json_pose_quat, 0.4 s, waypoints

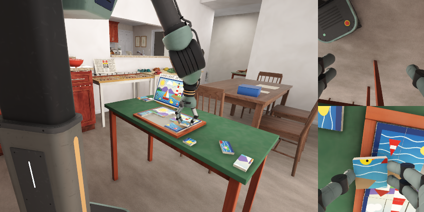R 353 -425 63, 0 0 -100, 41 91 0, 44, tips 0 -31 145, 12 30 147, -12 30 146. L 291 276 185, 0 0 -100, 47 88 0, 103, tips 0 61 145, 12 -59 147, -12 -59 147. Base. Camera -488 -393 422, 94 13 -32, 16 -99 5
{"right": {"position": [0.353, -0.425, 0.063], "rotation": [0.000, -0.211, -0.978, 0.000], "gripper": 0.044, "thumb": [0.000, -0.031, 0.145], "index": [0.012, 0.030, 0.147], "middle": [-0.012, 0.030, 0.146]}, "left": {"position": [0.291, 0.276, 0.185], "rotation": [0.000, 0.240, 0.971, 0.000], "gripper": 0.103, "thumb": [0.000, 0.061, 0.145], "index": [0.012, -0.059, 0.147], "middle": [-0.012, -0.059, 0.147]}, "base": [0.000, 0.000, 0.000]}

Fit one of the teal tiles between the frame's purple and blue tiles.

{"right": {"position": [0.415, -0.338, 0.056], "rotation": [0.000, -0.289, -0.957, -0.001], "gripper": 0.029, "thumb": [0.000, -0.022, 0.144], "index": [0.012, 0.024, 0.146], "middle": [-0.012, 0.023, 0.146]}, "left": {"rotation": [0.001, 0.240, 0.971, 0.000], "gripper": 0.104, "index": [0.012, -0.060, 0.147], "middle": [-0.012, -0.060, 0.147]}}
